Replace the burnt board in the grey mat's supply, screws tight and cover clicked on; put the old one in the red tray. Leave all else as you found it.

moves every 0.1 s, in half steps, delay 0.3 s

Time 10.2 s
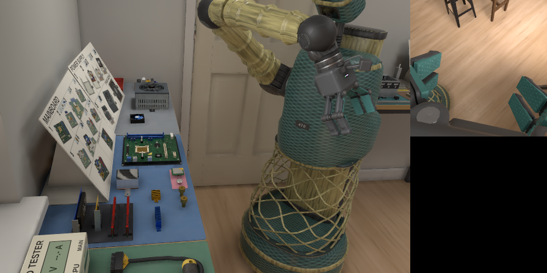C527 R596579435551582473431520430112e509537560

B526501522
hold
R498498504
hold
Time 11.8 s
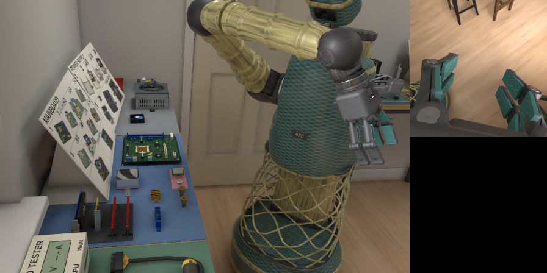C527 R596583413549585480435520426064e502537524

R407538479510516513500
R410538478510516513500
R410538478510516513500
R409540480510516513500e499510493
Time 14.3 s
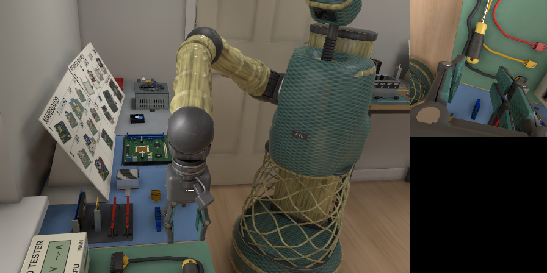C527 R498624390500600500402500481052e501556509

R518578482e505540476
R516568487e502532484
R509556493e499524491
R503546497e497518497
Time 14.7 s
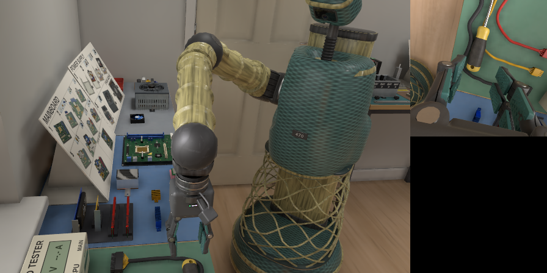C527 R500634387500600500402500479052e502561506

R500540500e494518498
R500522500
hold
R502498501
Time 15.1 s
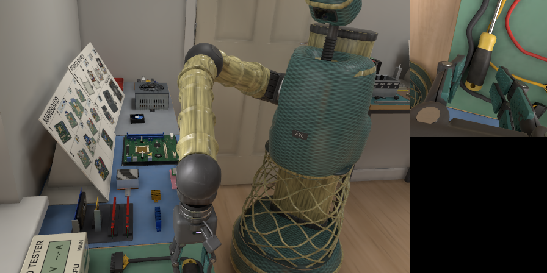C527 R502647385500600501402500479052e502568503

R502498501498498499460
R500500500500498500460
R500498500500500500460
R501500498500500500466
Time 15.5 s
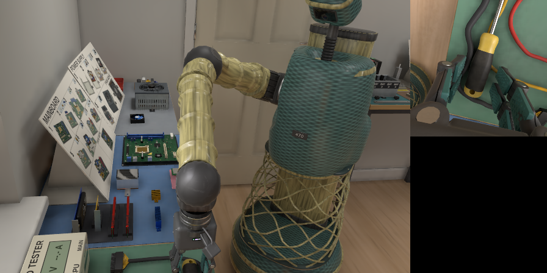C527 R502650385500600501402500479052e502569503

R500500500
hold
hold
hold
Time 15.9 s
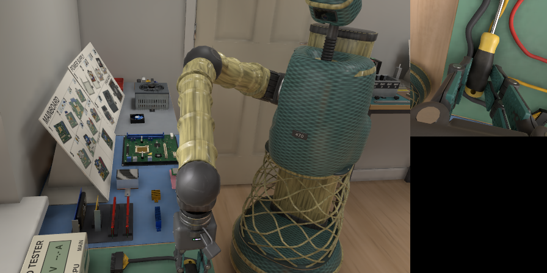C527 R502650385500600501402500478032e502569503

R500474500
R500444500
R501416503499502502500
R504410512500504500500e502456520
R506424539500510500500e483444543
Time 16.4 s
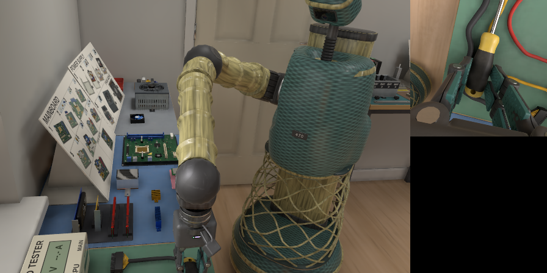C527 R502646385500600500402500478032e502568503

R508446570500516500500e466430566
R512468591501522498500e460428581
R514486599501524498500e461434584
R513496600501524498500e464440583
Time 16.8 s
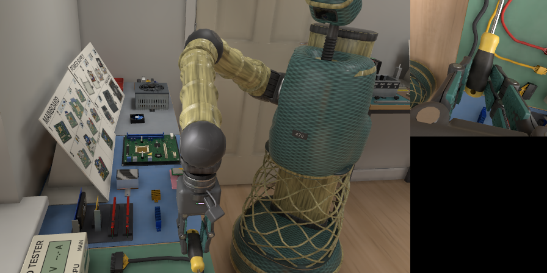C527 R503630391499600500401499484032e502558508

R514496603503524499500e470444583
R514494603503524499500e476448581
R514496603501526498500e480450580
R514496603501526498500e482452581
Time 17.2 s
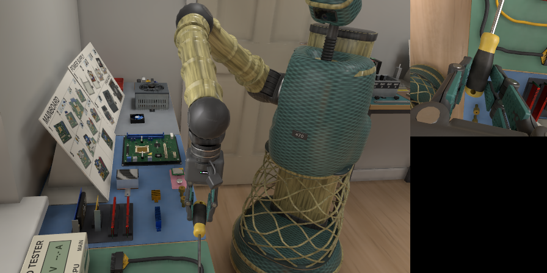C527 R506626415499600500400500504032e492539531

R514496603503524499500e487456579
R513496600503524499500e492458579
R513498600502526501500e493462579
R514496603502526501500
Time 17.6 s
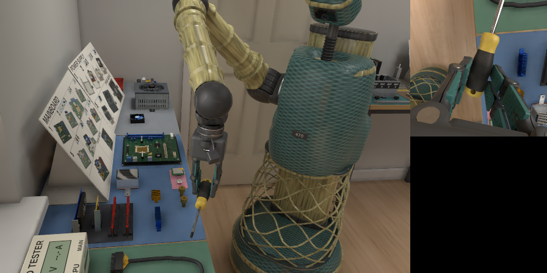C527 R509626435500600499402500520032e489531545

R513496600501524498500
R514496588501520498500e499472571
R511498569502516501500e501480555
R506498539502510501500
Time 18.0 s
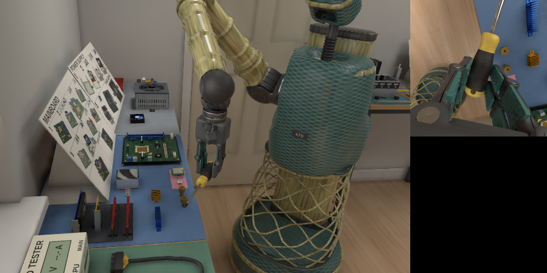C527 R512625457500600499408500538032e488522563

hold
R500500500
hold
hold
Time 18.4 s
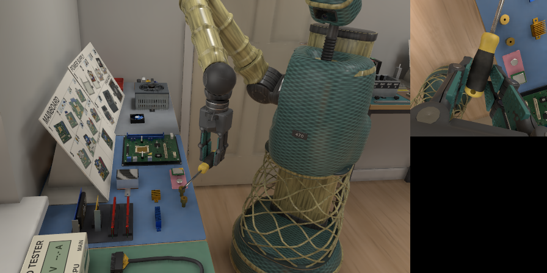C527 R513625469500600499412500548032e488517575

R500494500e501494498
R501484498e501484498
R503470499e500472500
R502460501e500462500
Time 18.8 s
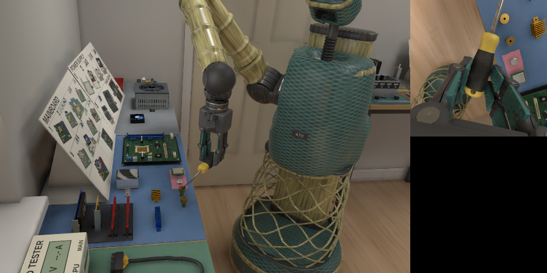C527 R513625469500600500412500548032e488517575

R500452500e501456503
R500450500e501456503
R500452500e501456503
R500456500e502456501
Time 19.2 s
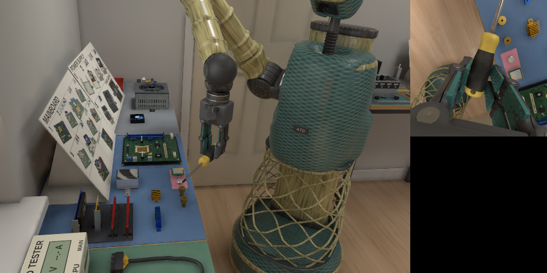C527 R513617469500600500412500547032e488511575

R500458500e500458500
R502458501e500458500
R502456501e500458500
R501456498e500458500
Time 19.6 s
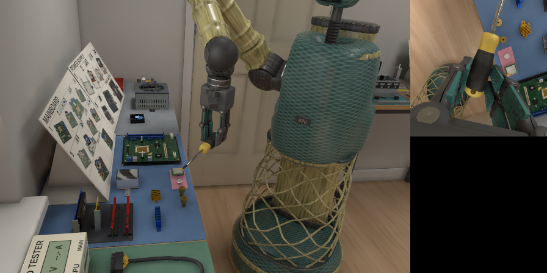C527 R513607469500600500412500547032e488502576

R501458498e501458498
R500460500e501458498
R502456501e500458500
R502456501e500458500
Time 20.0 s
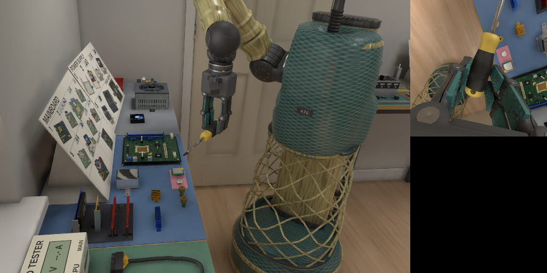C527 R513598469500600500412500547032e488492576

R500456500e502458501
R500460500e500460500
R500462500e501460498
R500466500e499462497
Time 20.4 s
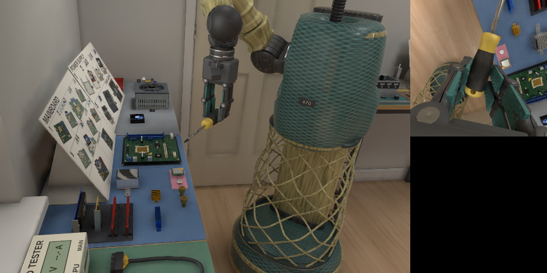C527 R513589469500600500412500547032e488483576

R502474501e498468495
R502486501e498482495
Re501494498
hold
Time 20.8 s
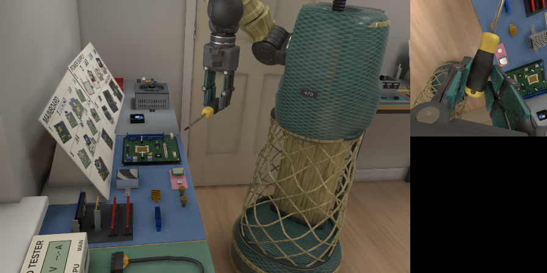C527 R513581469500600500412500547032e488474576

hold
hold
hold
B500500496
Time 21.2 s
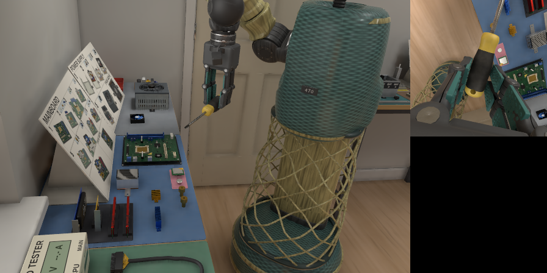C527 R513580469500600500412500547032e488472575

B500500484
B500500469
R498498504 B501500455
B501500444
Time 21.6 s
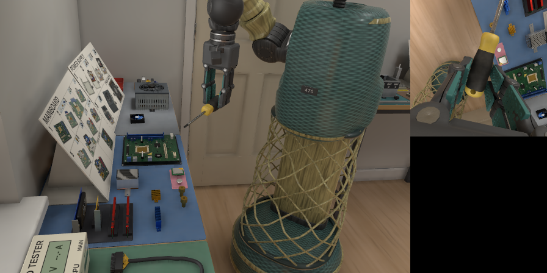C527 R512580470500600500412500548032e488472576

R499498502 B500500435
B500500431
R501496503 B501500430
B501500432
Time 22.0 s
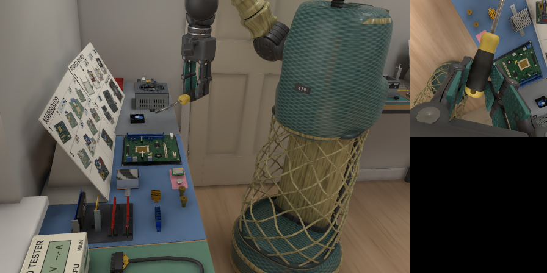C527 R495580488500600500420500561032e487472594

B501500438
B501500448
B501500461
R502500496 B500500475
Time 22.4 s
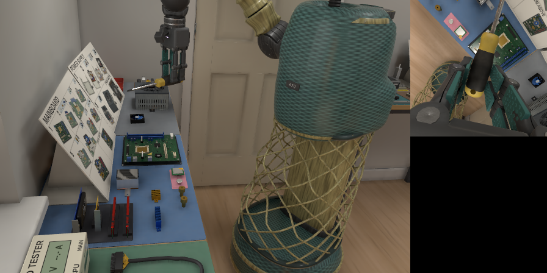C527 R477580518500600500435500576032e491472623

R500500494 B499500489
R502498494 B494500490
B485501477
R504496506 B475501464
